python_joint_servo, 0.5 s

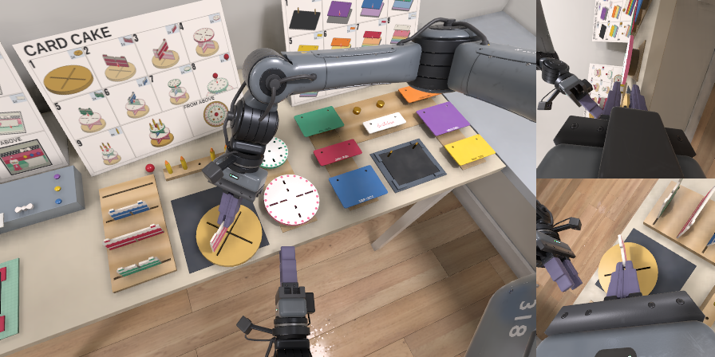R joints 54 37 -70 95 -69 1 -148, 429 -61 74, -15 55 -82, 96 27 0, 3. L joints -16 18 -54 95 9 19 -90, 297 -101 18, 67 -74 0, 0 0 -100, 20. Torso joints 537. Base. Camera 231 82 646, 30 -41 -86, -75 -65 5
right.servo_j([0.949, 0.650, -1.227, 1.660, -1.196, 0.021, -2.579])
right.gripper.move(0.003)
left.servo_j([-0.271, 0.310, -0.946, 1.650, 0.151, 0.326, -1.569])
left.gripper.move(0.020)
torso.move(0.537)
base.move(0.000, 0.000, 0.000)

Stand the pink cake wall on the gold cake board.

right.servo_j([0.939, 0.644, -1.243, 1.640, -1.191, 0.025, -2.614])
right.gripper.move(0.000)
left.servo_j([-0.272, 0.310, -0.946, 1.650, 0.152, 0.327, -1.570])
